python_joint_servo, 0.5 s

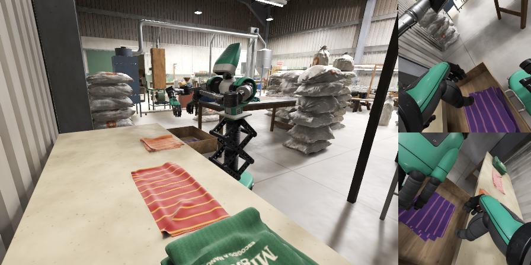R joints 84 45 -74 95 -73 68 134, 497 -78 942, 0 2 -100, 0 100 2, 55, tips 15 12 124, 21 81 125, 4 82 126, -13 82 122, -28 85 110. L joints 88 34 -84 120 87 -56 -5, 348 -75 939, 0 -3 -100, 0 100 -3, 55, tips 15 -11 125, 21 -81 125, 4 -82 125, -12 -82 121, -27 -85 109. Torso joints 231. Base. Camera 1116 1373 1268, -47 -83 -29, -87 49 1
right.servo_j([1.463, 0.793, -1.290, 1.663, -1.278, 1.193, 2.346])
right.gripper.move(0.055)
right.move_thumb(0.015, 0.012, 0.124)
right.move_index(0.021, 0.081, 0.125)
right.move_middle(0.004, 0.082, 0.126)
right.move_ring(-0.013, 0.082, 0.122)
right.move_little(-0.028, 0.085, 0.110)
left.servo_j([1.542, 0.589, -1.463, 2.091, 1.511, -0.979, -0.094])
left.gripper.move(0.055)
left.move_thumb(0.015, -0.011, 0.125)
left.move_index(0.021, -0.081, 0.125)
left.move_middle(0.004, -0.082, 0.125)
left.move_ring(-0.012, -0.082, 0.121)
left.move_little(-0.027, -0.085, 0.109)
torso.move(0.231)
base.move(0.000, 0.000, 0.000)

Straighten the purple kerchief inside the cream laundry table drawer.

right.servo_j([1.451, 0.600, -1.351, 1.604, -1.388, 1.089, 2.470])
right.move_little(-0.027, 0.084, 0.110)
left.servo_j([1.457, 0.875, -1.451, 2.203, 1.592, -0.955, -0.323])
left.move_thumb(0.015, -0.012, 0.125)
left.move_index(0.021, -0.082, 0.125)
left.move_little(-0.027, -0.084, 0.109)
torso.move(0.230)
